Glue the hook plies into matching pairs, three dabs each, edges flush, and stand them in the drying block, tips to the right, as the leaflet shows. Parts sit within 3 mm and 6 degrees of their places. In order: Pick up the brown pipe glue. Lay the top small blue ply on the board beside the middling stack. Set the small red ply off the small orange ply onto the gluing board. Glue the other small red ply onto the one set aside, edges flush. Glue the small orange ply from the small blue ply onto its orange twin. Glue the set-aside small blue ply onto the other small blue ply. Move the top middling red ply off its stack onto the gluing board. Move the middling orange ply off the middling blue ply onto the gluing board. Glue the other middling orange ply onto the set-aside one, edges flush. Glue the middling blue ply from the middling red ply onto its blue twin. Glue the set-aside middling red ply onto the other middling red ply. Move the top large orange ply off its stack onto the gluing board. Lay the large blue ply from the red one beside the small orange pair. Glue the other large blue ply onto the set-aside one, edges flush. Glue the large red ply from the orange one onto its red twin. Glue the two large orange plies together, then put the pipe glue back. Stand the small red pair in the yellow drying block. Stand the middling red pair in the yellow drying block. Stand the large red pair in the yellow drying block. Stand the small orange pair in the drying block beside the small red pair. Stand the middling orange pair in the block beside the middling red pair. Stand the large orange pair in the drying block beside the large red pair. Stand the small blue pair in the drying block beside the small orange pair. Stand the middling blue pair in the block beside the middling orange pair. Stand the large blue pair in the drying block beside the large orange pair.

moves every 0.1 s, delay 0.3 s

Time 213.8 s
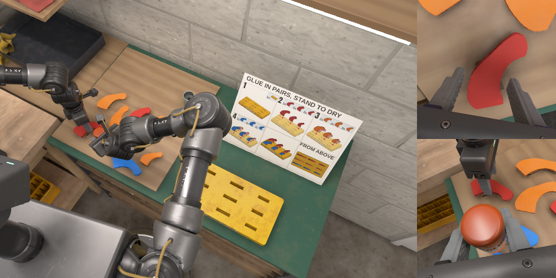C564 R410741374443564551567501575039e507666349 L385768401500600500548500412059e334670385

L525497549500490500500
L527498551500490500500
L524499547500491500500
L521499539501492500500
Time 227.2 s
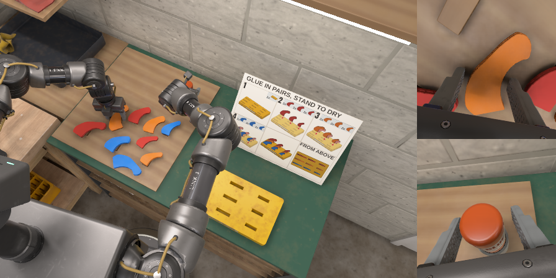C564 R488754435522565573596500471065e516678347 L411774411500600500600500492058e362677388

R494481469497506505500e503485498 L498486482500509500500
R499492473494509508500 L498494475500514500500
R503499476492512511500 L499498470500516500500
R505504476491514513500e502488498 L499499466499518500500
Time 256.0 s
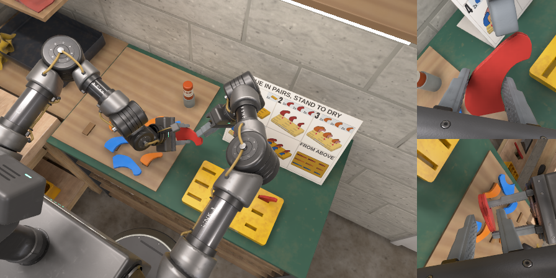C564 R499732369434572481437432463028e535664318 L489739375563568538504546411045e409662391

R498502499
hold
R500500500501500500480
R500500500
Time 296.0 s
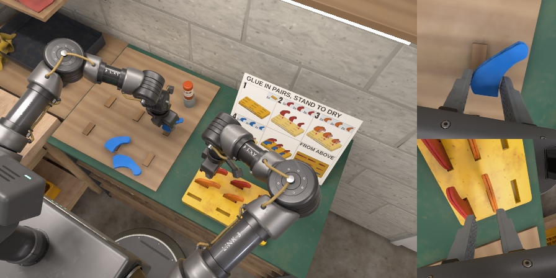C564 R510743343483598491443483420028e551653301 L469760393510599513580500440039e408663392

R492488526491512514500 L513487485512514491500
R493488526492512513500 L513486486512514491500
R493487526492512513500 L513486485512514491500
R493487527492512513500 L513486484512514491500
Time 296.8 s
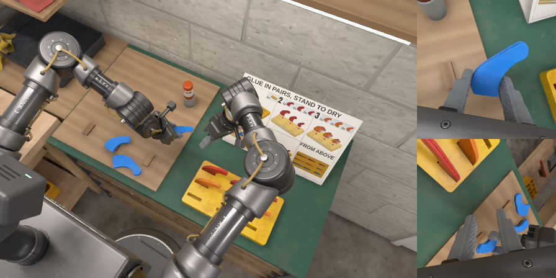C564 R504732364445581480435444449028e537658316 L480749382542584534552509415039e410657390

R498495509497504504500 L510489487509511494500
R500498504499502502500 L507492491507508495500e501499499
L504495495504505496500
R500500500 L502498497
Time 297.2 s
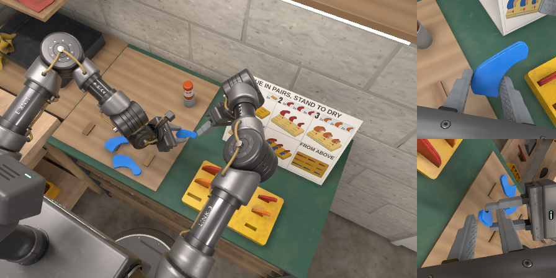C564 R502729371435573480437433461028e530659321 L485744376557573538538518409039e412657389

hold
hold
L500499500501500500500
hold
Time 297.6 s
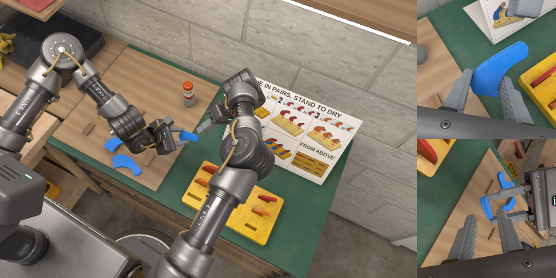C564 R502728372433572481438432462028e529660321 L486742374562568538533521408039e412657389

hold
hold
R495505498501501501500
R491511495502502501500
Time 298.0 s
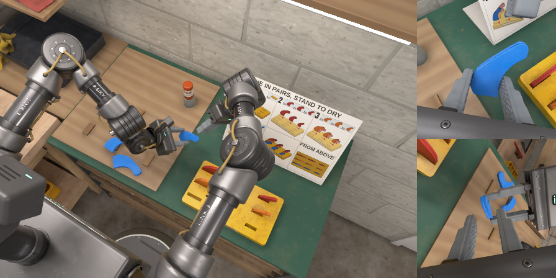C564 R502728372433572481438432462028e529660321 L486742374562568539533522408039e412656388

R486517493502503501500
R483519493
R483517495501501501500
R487512498 L499500500
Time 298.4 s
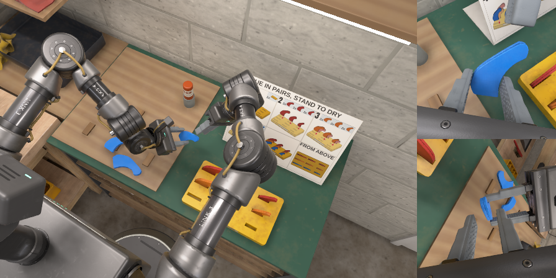C564 R499731371432572483437432462028e535664318 L486742374562568539533522408039e412656388

R493506499
hold
hold
R500500500500500500480
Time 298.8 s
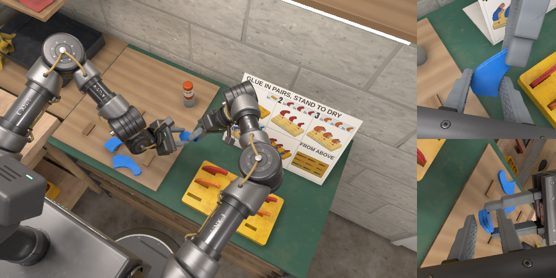C564 R493737369431571485438432462028e539670316 L486742374562568539533522408039e412656388

R500500500
hold
hold
hold
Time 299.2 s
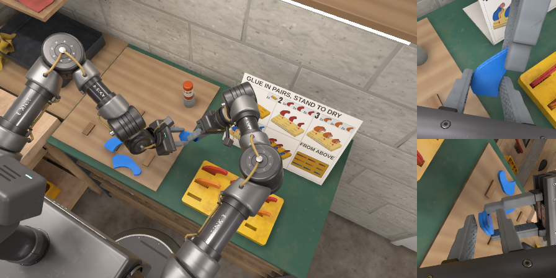C564 R493738369432571485438432462018e539670316 L486742374562568539533522408039e412656388

hold
L500500500500500500517
hold
hold
L500500500
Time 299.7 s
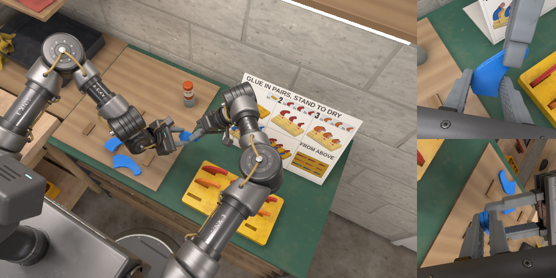C564 R493738369432572485437432462009e539670316 L486742374562568539533522408039e412656388

L497497498
L492491495
L484488493499499501504
L476489494498498502500
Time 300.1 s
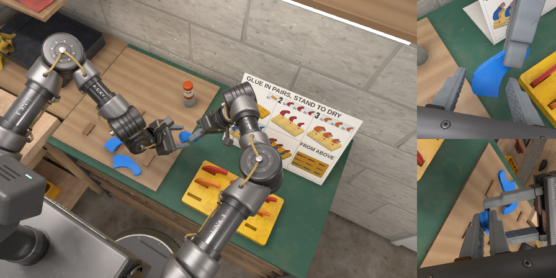C564 R493738369432571485437432462009e539670316 L486742374562568539533522408056e412656388

R501499496 L469496497495496505500
R504499492501499498500 L464505503492494508500
R509498483502497496500 L459514507490492510500e480495508
R515497473504494493500 L455518509489490511500e475497511
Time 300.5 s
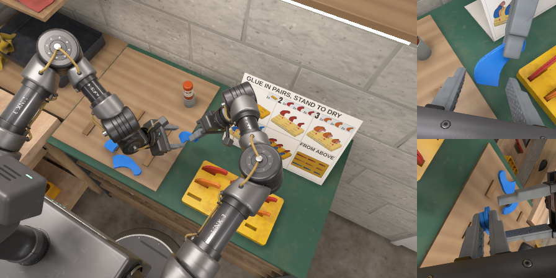C564 R493738369432571485438432462009e539670316 L479738371560570538534521408060e410650388

R520495462505492491500 L451519509488490512500e471499512
R524494455506490489500 L450519509487490513500
R527493451507489488500e530476460 L450519509487489513500
R529495449507489488500e526472458 L450519508487489513500
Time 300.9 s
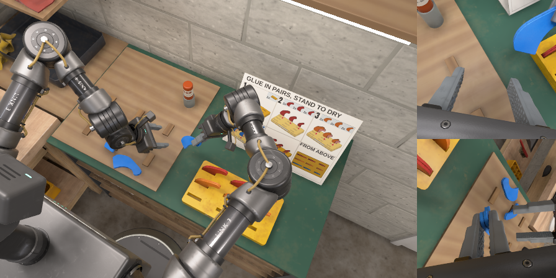C564 R498737361437576484435438456009e548668308 L463743374546582533542513410060e400649392

R531496449507489488500e523473457 L450518508487490513500
R533499450507489487500e520479458 L450517508487490513500
R534502453507489487500 L451517508488490512500
R537505454506488487500 L453517508488490512500
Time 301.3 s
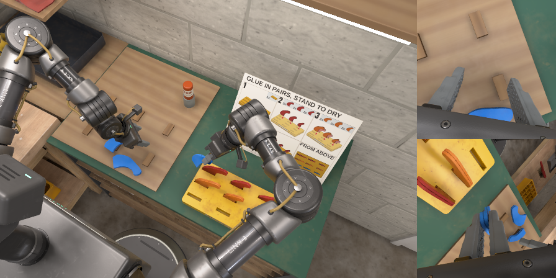C564 R509735342453587484434453441009e559658291 L443751377527594523553505416060e386651396

R539509456506488488500e514488459 L458515507489491511500
R540512458506489488500e511487459 L464512506491492509500e473514505
R541514460507490488500e511493458 L473509504494494507500e480515503
R542515461507490487500 L481506502496496505500e487511502
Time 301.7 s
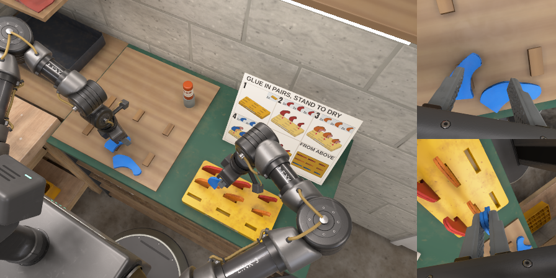C564 R523736324471595488438471427009e566653274 L424758380509599509564501423060e372655399

R539515465506490488500 L491503501498498503500
R536514468505491490500 L497501501
R530516474504492492500
R522521481503494493500
